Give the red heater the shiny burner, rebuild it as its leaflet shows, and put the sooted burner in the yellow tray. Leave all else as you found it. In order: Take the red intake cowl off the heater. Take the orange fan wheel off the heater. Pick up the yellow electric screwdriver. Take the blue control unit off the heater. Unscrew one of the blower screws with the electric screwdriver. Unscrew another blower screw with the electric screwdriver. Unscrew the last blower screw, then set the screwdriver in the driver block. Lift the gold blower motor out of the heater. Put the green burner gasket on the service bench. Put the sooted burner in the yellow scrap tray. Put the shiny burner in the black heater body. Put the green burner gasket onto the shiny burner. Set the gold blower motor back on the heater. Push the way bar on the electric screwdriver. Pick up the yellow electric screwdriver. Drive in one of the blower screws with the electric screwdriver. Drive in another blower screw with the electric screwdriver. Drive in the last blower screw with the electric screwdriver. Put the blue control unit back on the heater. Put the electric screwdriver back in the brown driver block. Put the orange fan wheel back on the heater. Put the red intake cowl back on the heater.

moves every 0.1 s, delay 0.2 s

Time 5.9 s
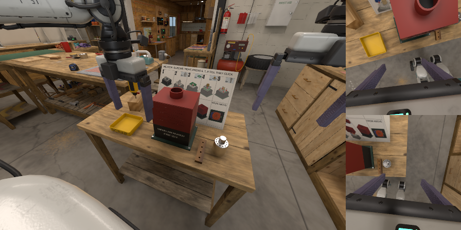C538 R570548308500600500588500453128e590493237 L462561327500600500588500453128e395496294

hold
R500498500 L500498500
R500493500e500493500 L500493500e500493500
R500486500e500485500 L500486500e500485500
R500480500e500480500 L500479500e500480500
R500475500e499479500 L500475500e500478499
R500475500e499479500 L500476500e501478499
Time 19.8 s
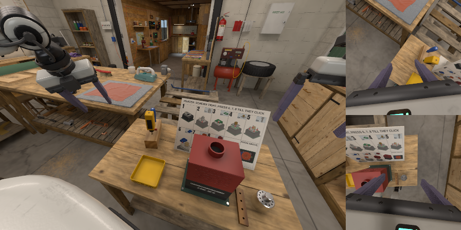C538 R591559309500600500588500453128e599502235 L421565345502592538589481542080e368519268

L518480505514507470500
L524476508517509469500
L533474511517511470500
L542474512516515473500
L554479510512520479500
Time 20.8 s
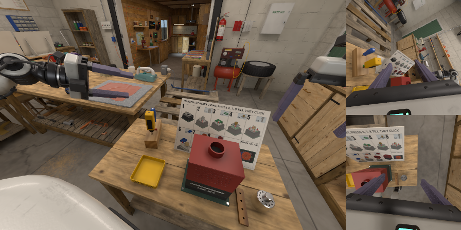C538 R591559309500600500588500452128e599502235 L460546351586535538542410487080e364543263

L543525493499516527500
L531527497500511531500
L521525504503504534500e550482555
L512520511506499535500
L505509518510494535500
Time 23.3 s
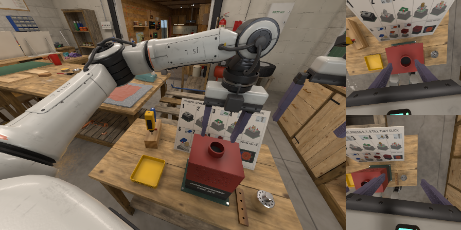C538 R591559309500600500588500452128e599502235 L533574311499600501596501472080e461521323

hold
L501513500
L502526499e498510503
L501531499e498511503
L501528499500501500500
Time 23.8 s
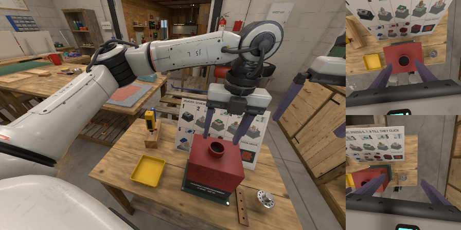C538 R591559309500600500588500452128e599502235 L534578310500600500596500472080e461523323

L501522500
L500514500
L500506500
hold
L500500500
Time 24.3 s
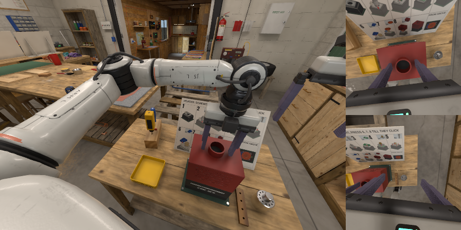C538 R591559309500600500588500452128e599502235 L534589310500600500596500471080e461527324

L500500500500500500460
L500500500500500500460
L500500500500500500460
hold
L500500500500500500460
L500500500500500500460
L500500499500500500490
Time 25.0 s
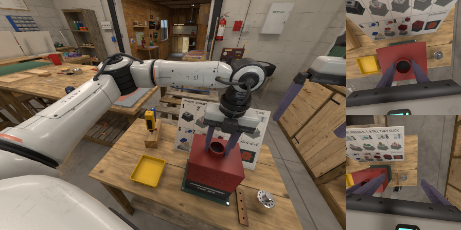C538 R591559309500600500588500452128e599502235 L534590310500600500596500471053e461528324

L500500499500500500490
L500493500500500500490
L500479500
L500461500
L500451500
L500446500
L500446500e501465488
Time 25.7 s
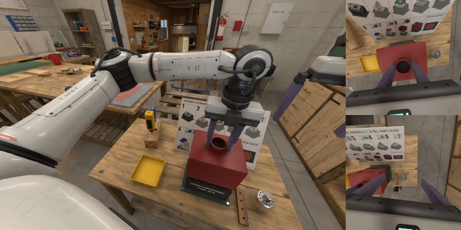C538 R591559309500600500588500452128e599502235 L534581310500600500596500471053e461524323

R495503500500499500460 L497452500e496461486
R485508500500498500460 L492460501e490466487
R473514500500498500460e496498502 L482472504e482479494
R463520501500497500460e495498505 L470484506e469486500
R458523501500496500460e494501508 L460496507e458492503
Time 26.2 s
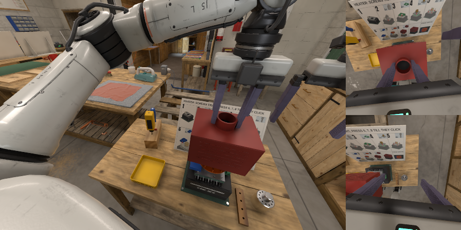C538 R586561309500600500589500454107e598501236 L532553310500600500596500471053e458504317

R457524500500496500461e492502511 L453507507e451501506
R457523500500495500500e490503513 L450515507e449511508
R457524501500495501500e489504514 L450519508e450516506
R457524501500496501500 L451522508e451519503
R458524500500496500500 L452524508e450520499
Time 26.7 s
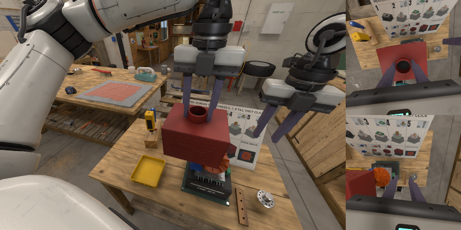C538 R564574310501600500592499461039e593502242 L508555314501600501596500471053e432506320

R458523500500496500500 L452525507
R458523500500496501500 L452525507
R463520500500496501500 L452525508
R472516500500497501500 L452525507
R483509500 L452524507
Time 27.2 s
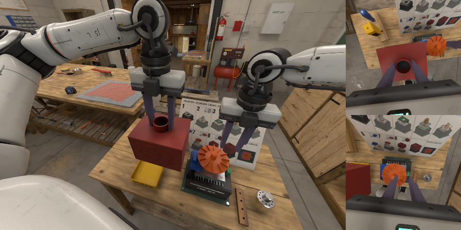C538 R543586310500600500595499468039e586505250 L484568318500600500596500471053e410516318

R494503500501499500500 L453524507
R499501500 L453525507
L453525507
L453525507
L454526507
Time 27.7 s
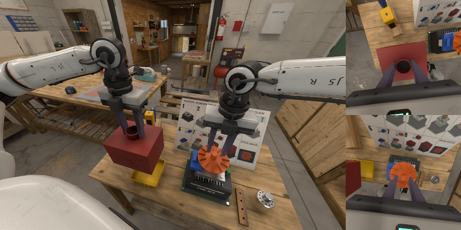C538 R534591310500600500596500471039e582507254 L458582322500600500596500471053e386531305

L455528507
L457531507
L464535506
L473538504
L484533502e495506486
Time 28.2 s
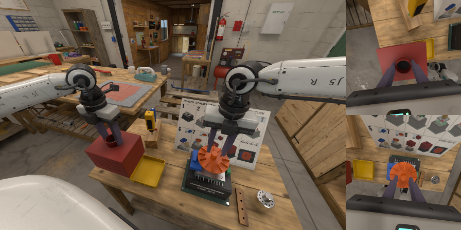C538 R534591310500600500596500471039e582507254 L433598326500600500596500470053e371542285

L493523501
L499512501
hold
hold
hold
